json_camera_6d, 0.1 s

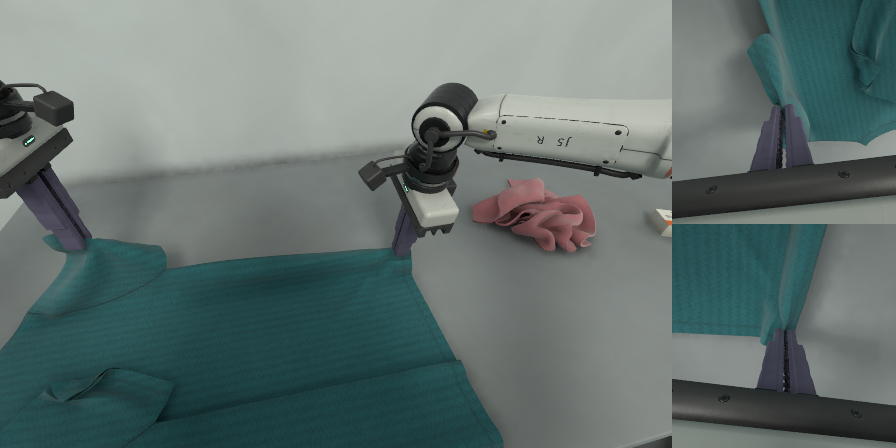R 114 40 578, -4 62 78, -22 -77 60, 3. L -374 20 473, -1 75 66, 5 66 -75, 5. Base. Head 0 41. Camera 627, 0 -75 -66
{"right": {"position": [0.114, 0.040, 0.578], "rotation": [-0.976, 0.144, -0.166, -0.216, -0.770, 0.600], "gripper": 0.003}, "left": {"position": [-0.374, 0.020, 0.473], "rotation": [0.999, -0.028, 0.042, 0.050, 0.663, -0.747], "gripper": 0.005}, "base": [0.000, 0.000, 0.000], "head": [-0.001, 0.721]}

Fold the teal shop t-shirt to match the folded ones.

{"right": {"position": [0.116, 0.044, 0.569], "rotation": [-0.976, 0.144, -0.166, -0.214, -0.792, 0.571], "gripper": 0.000}, "left": {"position": [-0.366, 0.035, 0.444], "rotation": [0.993, -0.079, 0.089, 0.119, 0.652, -0.749], "gripper": 0.007}, "base": [0.000, 0.000, 0.000], "head": [-0.001, 0.721]}
